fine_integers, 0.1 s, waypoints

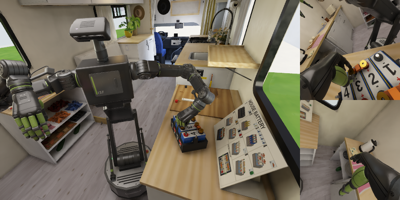R 380 -210 382, 0 -1 -100, 92 39 0, 96, tips 15 -12 123, 21 106 124, 4 106 125, -13 107 122, -28 104 102. L 282 400 133, 1 -1 -100, 2 100 -1, 11, tips 16 -29 124, 15 -65 125, 7 -44 70, -10 -42 61, -22 -40 55. Base. Camera 830 136 726, -82 12 -56, 19 98 -7
38037,-21022,38190,17300,26141,-80,9600,1497,-1206,12306,2110,10567,12423,396,10634,12532,-1253,10670,12162,-2815,10437,10222,28238,40034,13269,341,31299,-106,1079,1642,-2901,12356,1535,-6528,12481,687,-4433,6969,-962,-4209,6085,-2163,-4044,5540,0,0,0

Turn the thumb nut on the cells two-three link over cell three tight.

38068,-20974,38180,17304,26152,-65,9600,1492,-1200,12307,2112,10562,12425,393,10631,12533,-1256,10666,12164,-2816,10434,10224,28228,40049,13311,430,31362,-49,0,1556,-4235,12086,1706,-5141,12196,684,-4434,6980,-967,-4203,6003,-2102,-4052,5463,-63,-44,1
